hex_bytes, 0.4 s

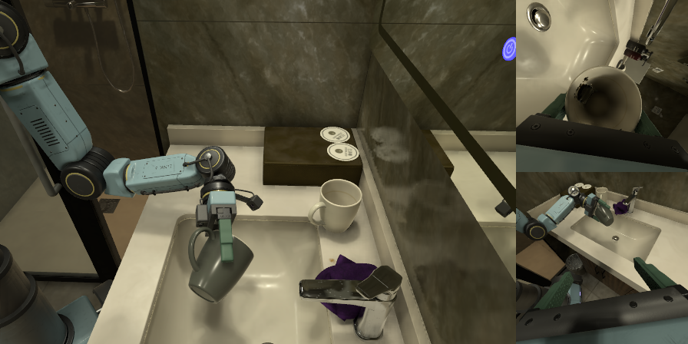R -438 337 156, 64 62 45, 66 -14 -74, 110. L -64 525 391, 12 35 -93, 23 -92 -32, 88. Camera 622, 0 62 78, 100 0 0

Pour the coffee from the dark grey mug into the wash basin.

80080080080080080000085481079A5EE79C58F492
